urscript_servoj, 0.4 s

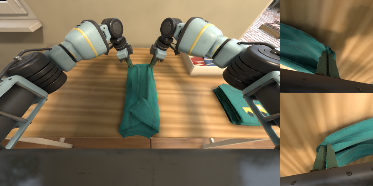R joints 119 14 -87 54 99 -78 -52, 666 -70 875, 3 31 -95, -100 0 -3, 5. L joints 115 11 -77 52 90 -83 -51, 666 54 874, 3 -31 -95, 100 0 3, 2. Torso joints 349. Base. Head 0 55. Camera 206 0 1239, 57 0 -82, 0 -100 0
servoj([2.0730, 0.2529, -1.5100, 0.9454, 1.7325, -1.3663, -0.9055]) # right
rq_move(244) # right
servoj([1.9988, 0.1989, -1.3372, 0.9083, 1.5751, -1.4479, -0.8965]) # left
rq_move(249) # left
set_torso([0.349])
set_base([0.000, 0.000, 0.0000])
set_head([0.0004, 0.9597])

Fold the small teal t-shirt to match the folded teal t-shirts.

servoj([2.1443, 0.3281, -1.5328, 1.1176, 1.7467, -1.3467, -0.8074]) # right
rq_move(239) # right
servoj([2.0471, 0.2724, -1.3420, 1.0827, 1.5810, -1.4547, -0.7923]) # left
rq_move(255) # left
set_torso([0.351])
set_base([0.000, 0.000, -0.0001])
set_head([0.0004, 0.9584])
